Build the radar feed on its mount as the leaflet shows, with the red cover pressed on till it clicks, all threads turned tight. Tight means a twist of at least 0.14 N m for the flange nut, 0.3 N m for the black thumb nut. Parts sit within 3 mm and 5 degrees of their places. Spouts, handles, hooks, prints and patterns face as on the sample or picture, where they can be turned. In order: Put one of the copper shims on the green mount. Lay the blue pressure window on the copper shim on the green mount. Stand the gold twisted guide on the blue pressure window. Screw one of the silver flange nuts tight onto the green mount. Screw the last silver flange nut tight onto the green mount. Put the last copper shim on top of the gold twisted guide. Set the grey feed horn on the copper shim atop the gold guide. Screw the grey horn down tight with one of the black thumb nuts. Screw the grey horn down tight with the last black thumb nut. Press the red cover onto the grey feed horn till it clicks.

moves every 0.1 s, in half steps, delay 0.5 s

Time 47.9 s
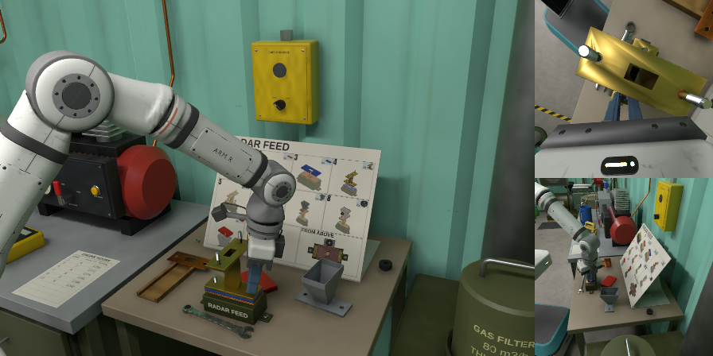C523 R484638440477597499497500600012e433527401

R501498503502548501500
R499498502500550500500
R499498502500550500500
R499498502502548501500
R502498501502544501500
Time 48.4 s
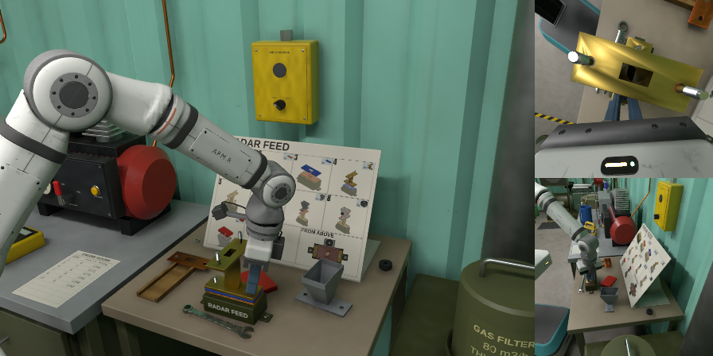C523 R484639440478597502512501599012e432527401

R502498501500530500500
hold
hold
R500498500501502498510
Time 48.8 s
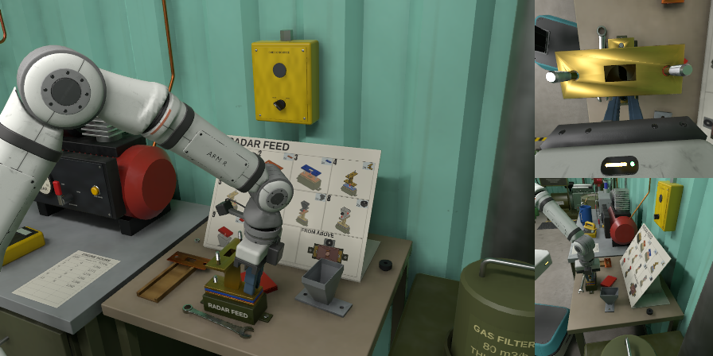C523 R484639441480597510545500590014e431525399

R500498500501500498508
hold
hold
R500496500
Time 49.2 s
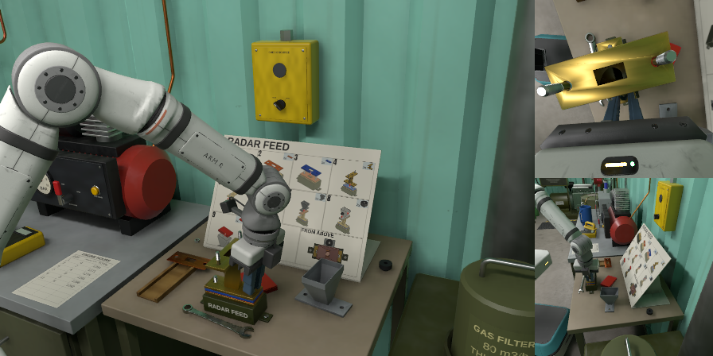C523 R484639441482597513559500581014e431524397

R506470497
R513438493
R516408491
R515394492499496502500
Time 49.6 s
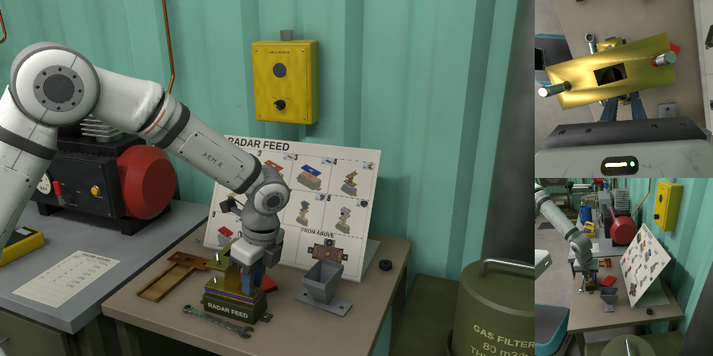C523 R484638441482598513559500581022e430524397

R511404501499484502500
R502426513497470501500
R491450525497458501500
R482468534497448501504
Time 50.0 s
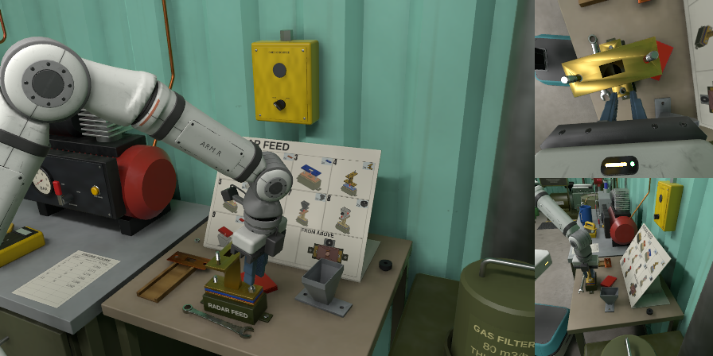C523 R486630440482598513559500581022e428522395

R475486539496438503500
R472498544495432502500
R469504549496430500500
R467508548496430500500
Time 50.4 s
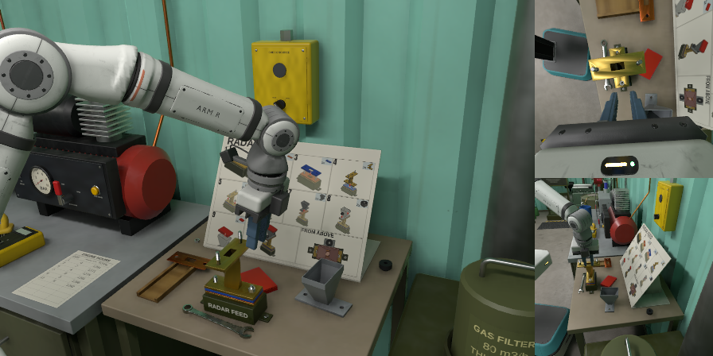C523 R488611441480598509546501589022e424519393

R467510548495432502500
R470512548495432502500
R470512548497430501500
R470512548497430501500
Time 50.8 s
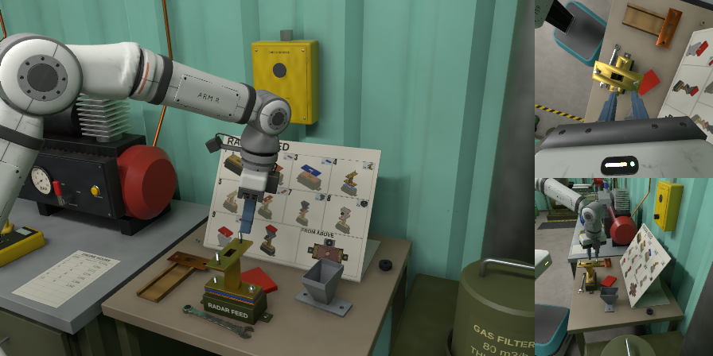C523 R483608450478597496501504600026e424521399

R471512550495430502500
R471512550495430502500
R471510550497430501500
R471510550497432501500
